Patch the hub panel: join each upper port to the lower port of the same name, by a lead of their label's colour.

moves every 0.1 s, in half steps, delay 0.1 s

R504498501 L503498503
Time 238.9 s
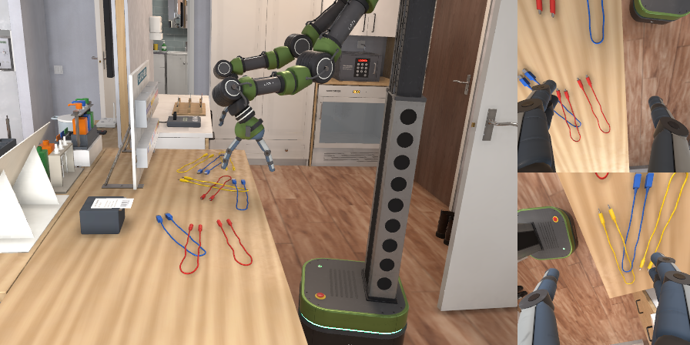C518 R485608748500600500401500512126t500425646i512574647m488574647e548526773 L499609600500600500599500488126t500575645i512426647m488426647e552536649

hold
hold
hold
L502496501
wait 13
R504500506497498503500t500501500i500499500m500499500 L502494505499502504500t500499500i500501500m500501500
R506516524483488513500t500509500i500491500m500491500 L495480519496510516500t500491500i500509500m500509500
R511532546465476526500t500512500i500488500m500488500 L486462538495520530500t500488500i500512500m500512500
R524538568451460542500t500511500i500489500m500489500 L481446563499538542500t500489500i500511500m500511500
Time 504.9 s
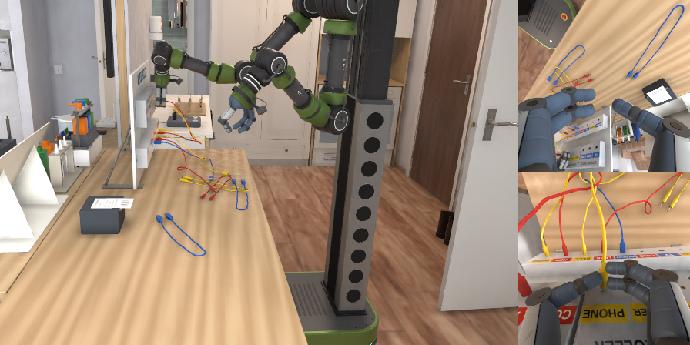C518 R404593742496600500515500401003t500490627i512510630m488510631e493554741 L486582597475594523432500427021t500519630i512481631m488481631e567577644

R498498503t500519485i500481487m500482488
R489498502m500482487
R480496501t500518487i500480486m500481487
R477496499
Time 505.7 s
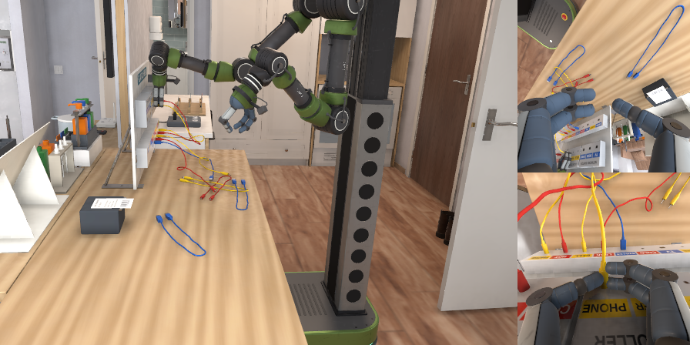C518 R402593742496600500515500401002t500491626i512510630m488510631e490552741 L487582597475594523432500427021t500519630i512481631m488481631e567577644

R497496501
R499496502
hold
hold
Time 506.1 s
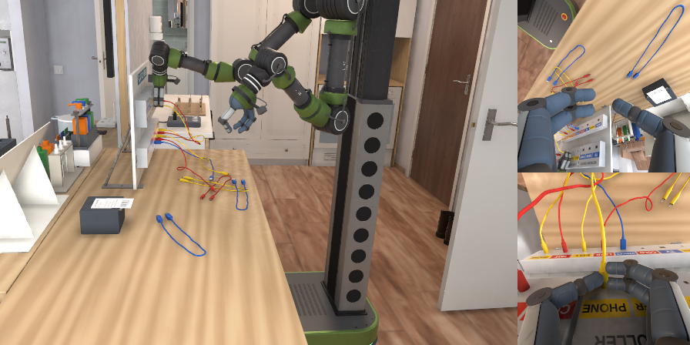C518 R402593742496600499516500401002t500491626i512510630m488510631e491552741 L486582597475594523432500427021t500519630i512481631m488481631e567577644

hold
Rt500514492i500484490m500485490
Rt500505497i500494497m500494497
Rt500499500i500501500m500501500
R497498501t500498500i500502500m500502500
Rt500497500i500503500m500503500
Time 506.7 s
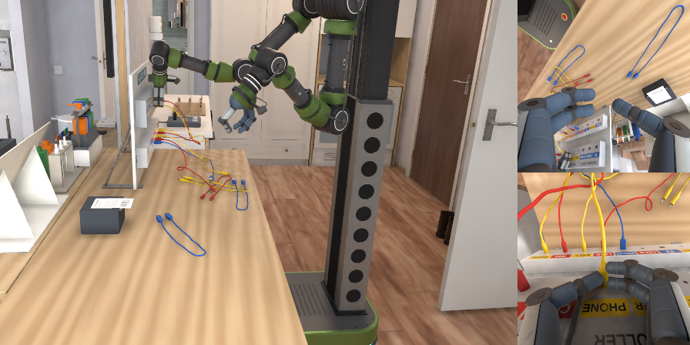C518 R402593742495600499516500401004t500490627i512511631m488510631e491552741 L487582597475594523432500427021t500519630i512481631m488481631e567577644

Rt500496499i500504499m500504499
Rt500492501i500507499m500508499
Rt500494502m500509500
Ri500503500m500509500
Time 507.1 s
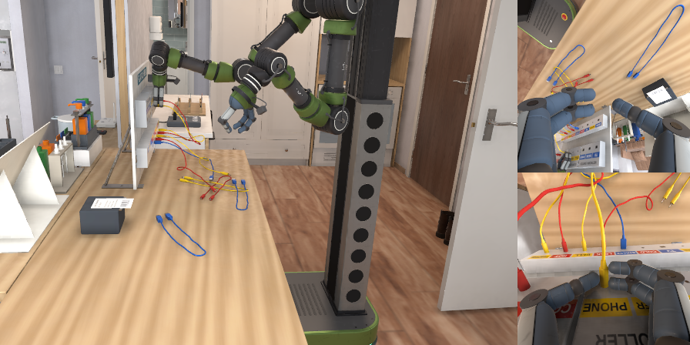C518 R402593742495600499516500401015t500483627i512517630m488515630e491552741 L486582597475594523432500427021t500519630i512481631m488481631e567577644

Rt500498502m500507501
R503494499
R521478502
R543460500m500502501
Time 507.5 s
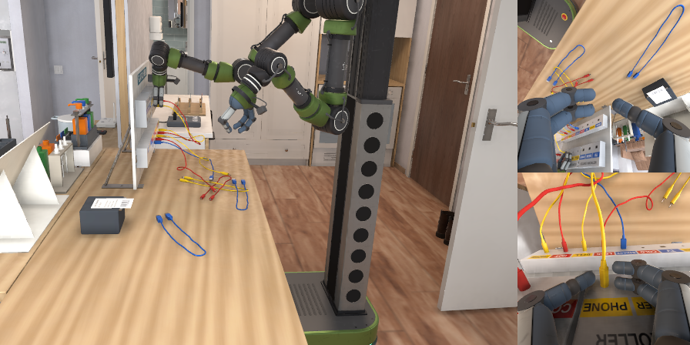C518 R402593742495600499516500401022t500481629i512519630m488521630e491552741 L486582597475594523432500427021t500519630i512481631m488481631e567577644

R573448496499498504500m500499501
R597446485502492508500m500497500
R617460465502478508500m500496500
R629482444501464506500
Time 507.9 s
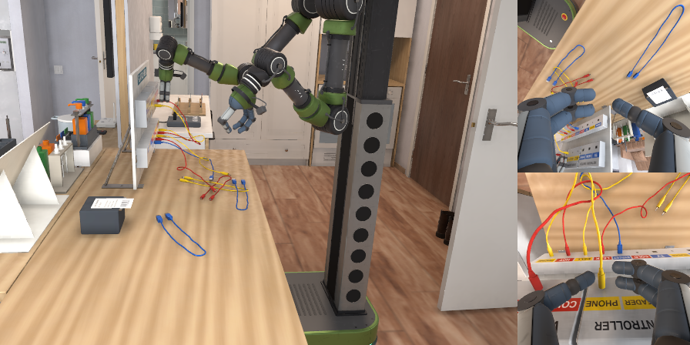C518 R410586741493600499517501401023t500480629i512519630m488521631e498558741 L486582597475594523432500427021t500519630i512481631m488481631e567577644

R623514421499452497500
R610542403498442492500
R593564389499432490500
R582578384499424494500
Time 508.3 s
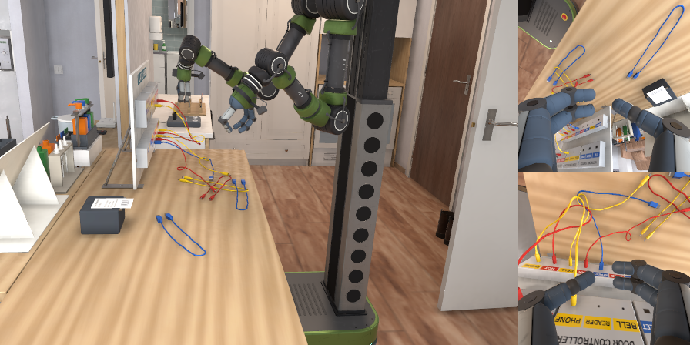C518 R429586730492600498539501408021t500480629i512519630m488519631e514568740 L487582597475594523432500427021t500519630i512481631m488481631e567577644

R575584384498416499500
R571584386497412501500
R567584388496412499500
R564584389496412499500
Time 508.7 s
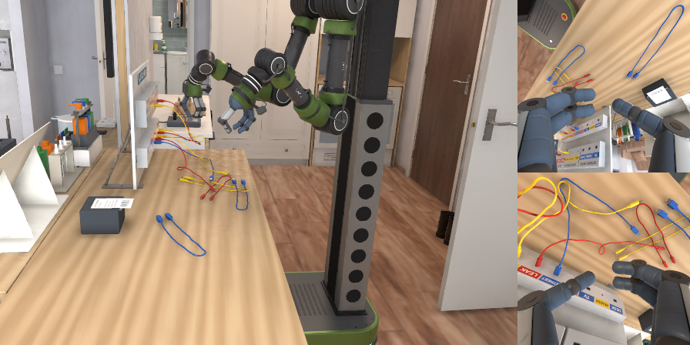C518 R443601709497600495578500438021t500480629i512519630m488518631e531574740 L486582597475594523432500427021t500519630i512481631m488481631e567577644

R563588388496410499500
R562590385496410499500
R563592383496412499500
R564594382494416498500
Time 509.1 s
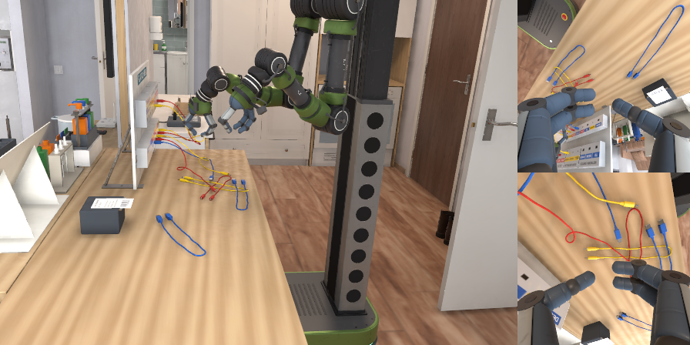C518 R451613693500600494597499476021t500480629i512519630m488518631e537575742 L486582597475594523432500427021t500519630i512481631m488481631e567577644

R563596383494424498500
R560598391496432499500
R551598409497446498500
R539596430497460498500
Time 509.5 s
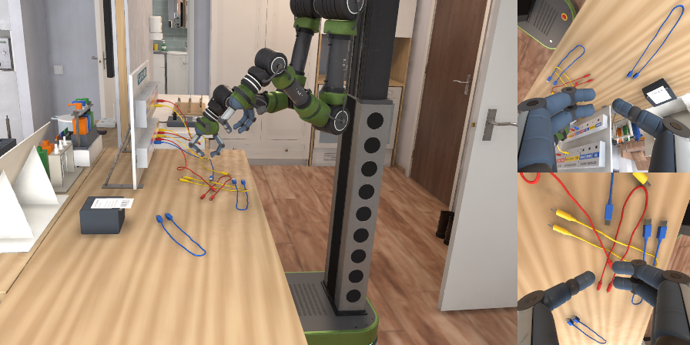C518 R462630673504600493597497524021t500480629i512519630m488518631e540575740 L486582597475594523432500427021t500519630i512481631m488481631e567577644

R524582456
R513564477497488501500
R507544493
R503528499
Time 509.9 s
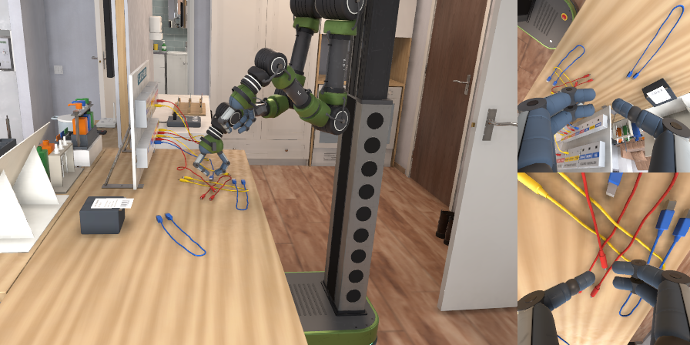C518 R466643665506600493593497537021t500480629i512519630m488518631e539575737 L486582597475594523432500427021t500519630i512481631m488481631e567577644

R502514501
hold
hold
hold
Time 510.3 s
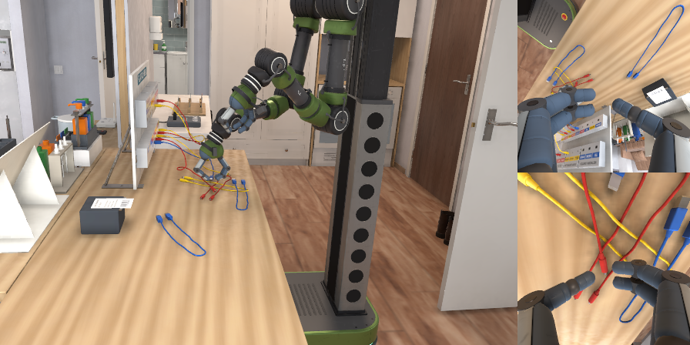C518 R466646665506600493593497537021t500480629i512519630m488518631e538575737 L486582597475594523432500427021t500519630i512481631m488481631e567577644

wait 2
R509506494495498489500t500502499i500499500m500499499
R514514486491494477500t500507496i500495498m500494497
R516520479487492469500t500502499i500498500m500498499
R516522477488490468500t500507497i500494498m500494498
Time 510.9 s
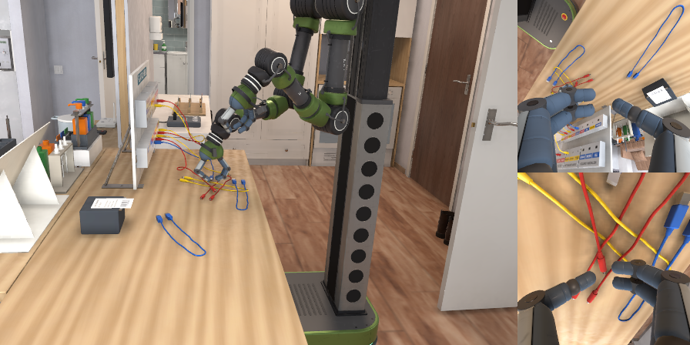C518 R467647664511599491592494538017t500483628i512517630m488517630e537574737 L487582597475594523432500427021t500519630i512481631m488481631e567577644

R513530484489492476500t500501501i500499500m500499501
R508536491t500498503i500501502m500502502
R506534499t500496503i500502502m500503502
R502526501
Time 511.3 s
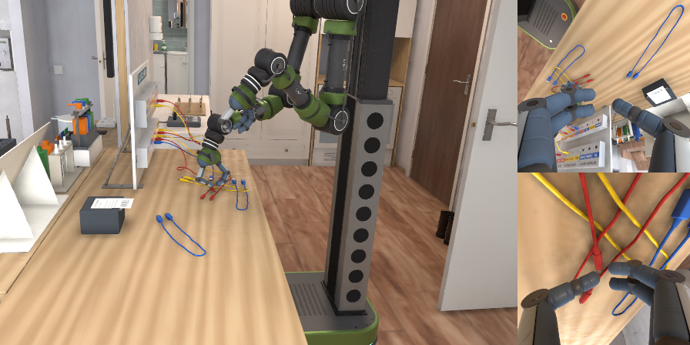C518 R469651661525596486589483543011t500486628i512515630m488514630e532573733 L486582597475594523432500427021t500519630i512481631m488481631e567577644

R496516509i500501500
R491508518t500499500
R486504524501500503500
R484504528503500507500
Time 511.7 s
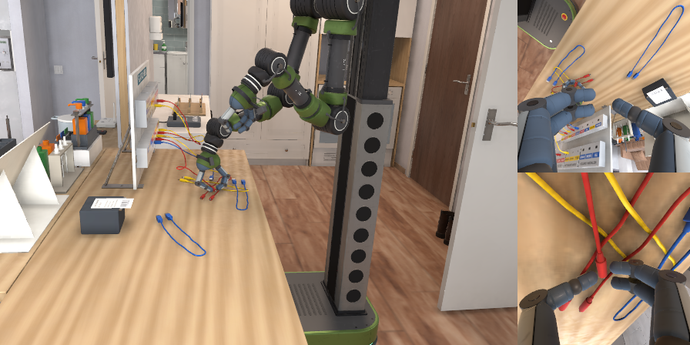C518 R469655662526596485588483543015t500484629i512516631m488516630e531572733 L487582597475594523432500427021t500519630i512481631m488481631e567577644

R488504521506500516500t500498501
R496504514507498526500
R504502508509498530500t500497502
R508502503510498528500
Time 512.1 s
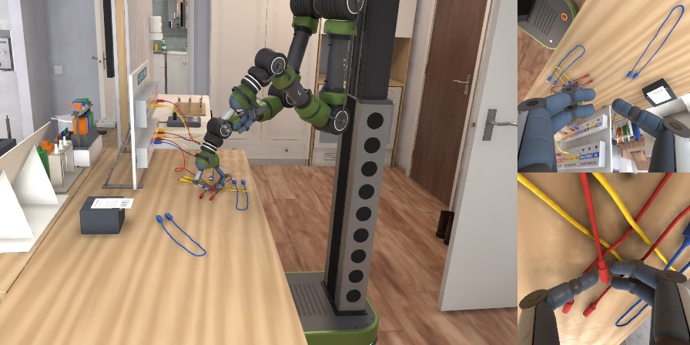C518 R466655665519597488589488543015t500484628i512516631m488516631e533573734 L486582597475594523432500427021t500519630i512481631m488481631e567577644

R508504503t500497502
R506506502
R503508502502500504500t500498502
hold
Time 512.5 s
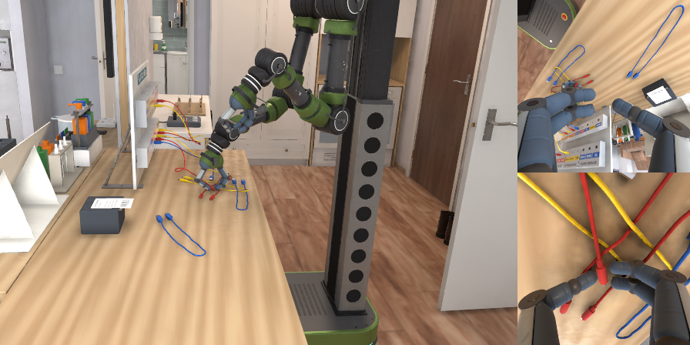C518 R467655665507599492590497544016t500483629i512516630m488516630e537574736 L487582597475594523432500427021t500519630i512481631m488481631e567577644

R503506502
Rt500497502
hold
hold
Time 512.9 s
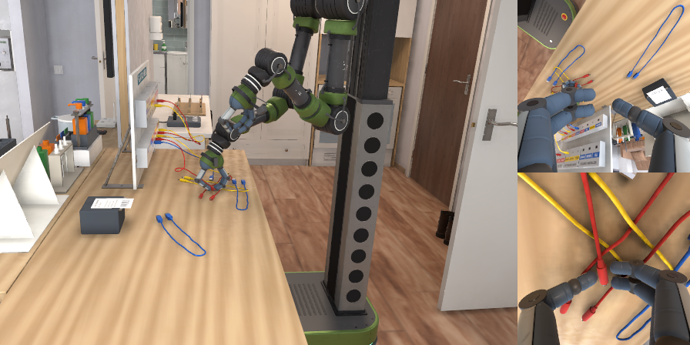C518 R467655665506600492590498544016t500483629i512516630m488516631e537574736 L487582597475594523432500427021t500519630i512481631m488481631e567577644

R503498502
R503490502503500499500t500497503
R501490510514496507500i500500501
R496492514527492513500
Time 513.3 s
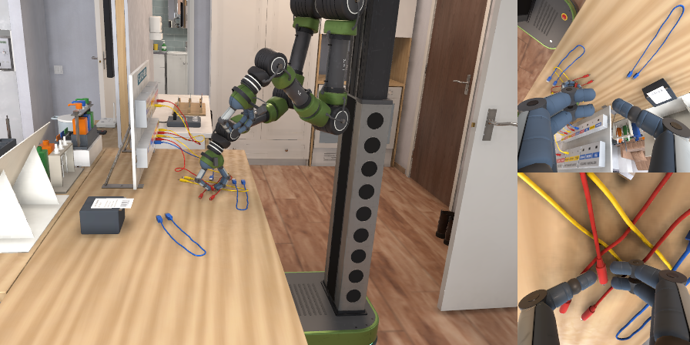C518 R467655665506600493590497544018t500482631i512516630m488516631e537574736 L486582597475594523432500427021t500519630i512481631m488481631e567577644

R496496514524492514500t500500499
R498502511516496508500t500502498
Ri500500499
hold
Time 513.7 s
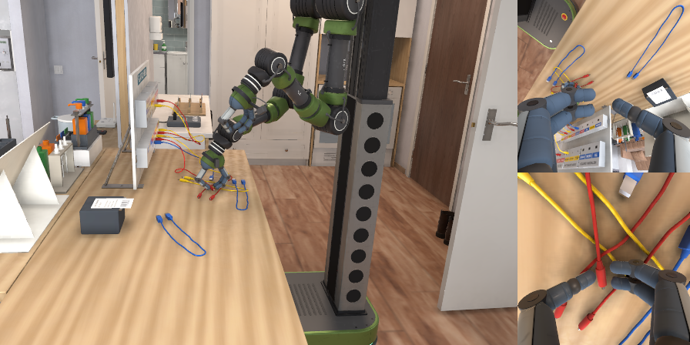C518 R466655667500600505588497547017t500482630i512516631m488516631e537574734 L487582597475594523432500427021t500519630i512481631m488481631e567577644

hold
hold
hold
hold
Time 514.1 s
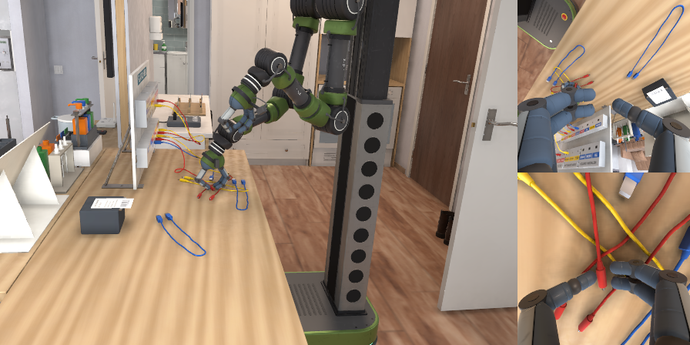C518 R466655667500600506588497546017t500482630i512516630m488516631e537574734 L486582597475594523432500427021t500519630i512481631m488481631e567577644

R501500503
hold
hold
hold
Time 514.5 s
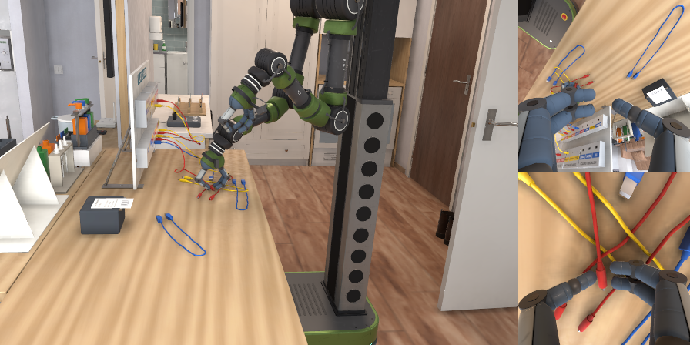C518 R466655667500600506588497546017t500482630i512516630m488516631e537574734 L486582597475594523432500427021t500519630i512481631m488481631e567577644

hold
R502494501
R501488503
R498488506502500501500
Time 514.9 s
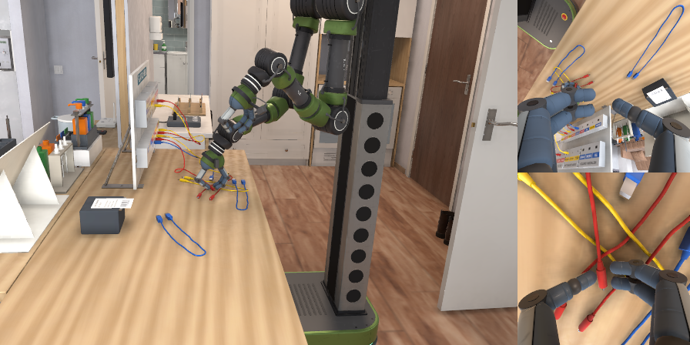C518 R466655667500600506589497546017t500482630i512516630m488516631e537574734 L486582597475594523432500427021t500519630i512481631m488481631e567577644

R496492509
R497500508
R498508506
hold
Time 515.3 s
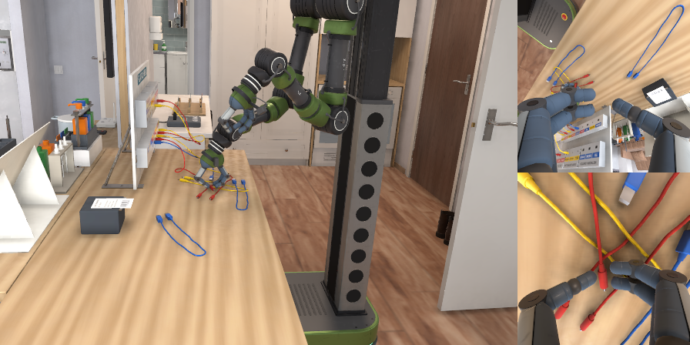C518 R465654668500600506588497546017t500482630i512516630m488516631e537574734 L486582597475594523432500427021t500519630i512481631m488481631e567577644

hold
hold
hold
Rt500505500i500495500m500495500
hold
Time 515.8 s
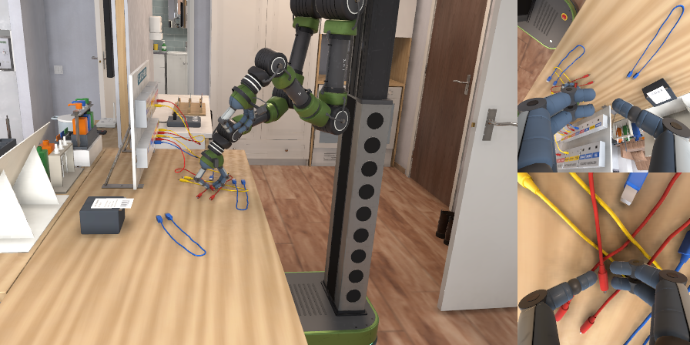C518 R465654668500600506589497546016t500483629i512516630m488516631e537574734 L486582597475594523432500427021t500519630i512481631m488481631e567577644

Rt500505500m500495500
Rt500505500i500495500m500495500
Rt500500501i500495500m500499500
Rt500499500i500498500
